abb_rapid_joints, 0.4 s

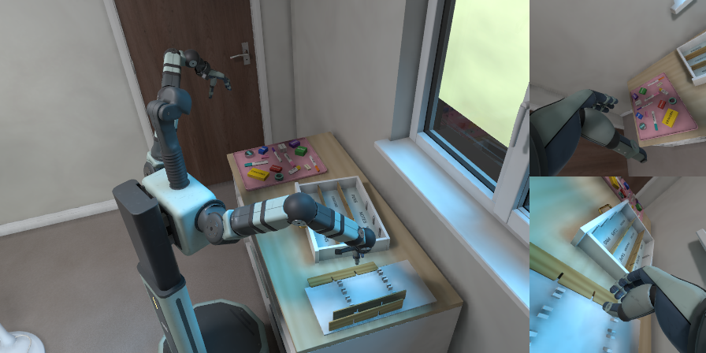R joints 148 48 -23 93 -11 -35 -90, 441 -455 858, -5 -9 -99, 67 73 -10, 16, tips 13 25 104, 18 54 105, 3 53 105, -11 54 102. L joints 163 -10 -62 78 -77 -38 26, 464 326 1252, 0 0 -100, -100 0 0, 81, tips 13 10 103, 18 -89 104, 3 -89 105, -11 -90 102. Torso joints 670. Base. Camera -380 -1086 2025, 47 64 -60, 76 -64 -9
T_ROB_R: MoveAbsJ [148.1,48.2,-23.0,93.4,-11.3,-35.4,-89.7], vmax, fine, tool0;
T_ROB_R: g_MoveTo 16.3;
T_ROB_R: Set_thumb [12.7,24.8,104.4];
T_ROB_R: Set_index [17.7,53.9,105.0];
T_ROB_R: Set_middle [3.1,53.4,105.4];
T_ROB_R: Set_ring [-10.7,54.3,101.9];
T_ROB_L: MoveAbsJ [162.6,-9.6,-61.8,78.2,-77.1,-38.4,25.9], vmax, fine, tool0;
T_ROB_L: g_MoveTo 80.6;
T_ROB_L: Set_thumb [12.6,10.3,103.3];
T_ROB_L: Set_index [17.7,-89.0,104.3];
T_ROB_L: Set_middle [3.4,-89.5,105.3];
T_ROB_L: Set_ring [-10.5,-90.1,102.1];
Set_torso [670.2];
Set_base [0.0,0.0,0.0];

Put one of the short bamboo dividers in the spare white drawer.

T_ROB_R: MoveAbsJ [143.7,52.4,-28.8,77.5,-19.0,-56.2,-104.2], vmax, fine, tool0;
T_ROB_R: g_MoveTo 16.1;
T_ROB_R: Set_thumb [12.4,24.6,104.6];
T_ROB_R: Set_index [18.4,53.8,105.5];
T_ROB_R: Set_middle [3.1,53.6,105.4];
T_ROB_R: Set_ring [-10.7,54.0,101.9];
